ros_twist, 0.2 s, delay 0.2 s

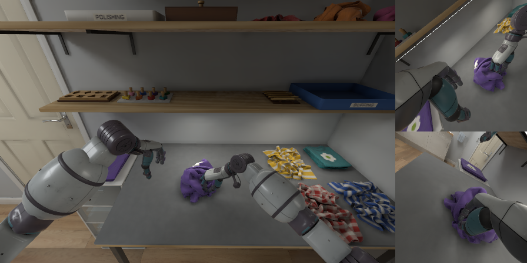R 710 -76 828, 2 2 -100, 37 93 3, 2, tips 23 66 149, 30 87 154, 6 90 152. L 661 184 1040, 0 0 -100, -95 32 0, 70, tips 21 -13 153, 30 -103 155, 6 -103 154. Base. Head 0 32. Camera 170 1 1520, 85 0 -52, 0 -100 0

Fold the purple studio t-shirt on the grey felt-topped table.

right_twist: {linear: {x: 0.000, y: -0.004, z: 0.034}, angular: {x: 0.00, y: 0.00, z: 0.00}}
right_gripper: {position: 0.000}
right_thumb: {thumb_x: 0.000, thumb_y: 0.000, thumb_z: 0.000}
right_index: {index_x: 0.000, index_y: 0.000, index_z: 0.000}
right_middle: {middle_x: 0.000, middle_y: 0.000, middle_z: 0.000}
left_twist: {linear: {x: 0.000, y: 0.000, z: 0.000}, angular: {x: 0.00, y: 0.00, z: 0.00}}
left_gripper: {position: 0.070}
left_thumb: {thumb_x: 0.000, thumb_y: 0.000, thumb_z: 0.000}
left_index: {index_x: 0.000, index_y: 0.000, index_z: 0.000}
left_middle: {middle_x: 0.000, middle_y: 0.000, middle_z: 0.000}
cmd_vel: {linear: {x: 0.000, y: 0.000}, angular: {z: 0.00}}
head: {pan: 0.00, tilt: 0.00}
